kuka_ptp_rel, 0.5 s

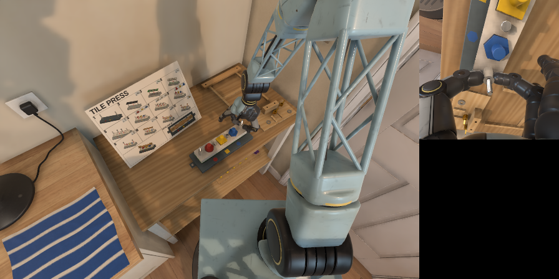R joints -4 30 4 129 1 19 -46, 559 73 872, 4 4 -100, 60 80 5, 12, tips 0 -20 158, 30 94 176, 0 15 160, -30 97 176. Torso joints 510. Base. Head 1 59. Camera 8 205 1646, 52 1 -85, 2 -100 0

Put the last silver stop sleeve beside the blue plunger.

PTP_REL {A1 -0.02, A2 0.05, A3 -0.01, A4 -0.04, A5 -0.01, A6 -0.01, A7 0.01}
GRIP(39.9)
SET_thumb({thumb_x 0.0, thumb_y -31.0, thumb_z 19.9})
SET_index({index_x 0.0, index_y -1.6, index_z 1.1})
SET_middle({middle_x 0.0, middle_y 34.2, middle_z 22.0})
SET_ring({ring_x 0.0, ring_y -3.8, ring_z 1.0})
